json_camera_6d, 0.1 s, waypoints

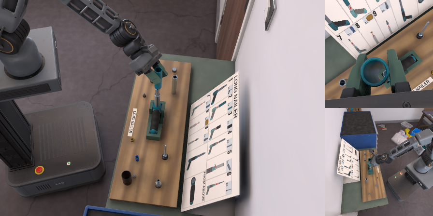R -9 -107 1103, 63 73 28, -58 67 -46, 26. Camera 1132, 2 -54 -84
{"arm": {"position": [-0.009, -0.107, 1.103], "rotation": [0.521, -0.121, -0.845, -0.581, 0.675, -0.455], "gripper": 0.026}}

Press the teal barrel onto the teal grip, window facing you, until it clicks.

{"arm": {"position": [-0.012, -0.096, 1.112], "rotation": [0.520, -0.119, -0.846, -0.586, 0.670, -0.455], "gripper": 0.001}}
